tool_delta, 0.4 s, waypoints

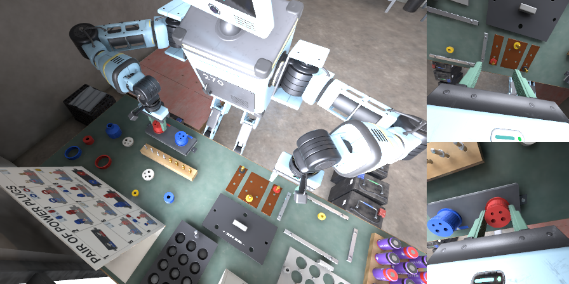R -214 707 527, 0 100 0, -86 0 51, 47. L 236 580 219, -1 100 1, -86 -1 51, 68. Base. Camera 754, 3 85 53, 100 -3 0

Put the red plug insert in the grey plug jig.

R500500500500500500511 L500500500500500500500 B500500500
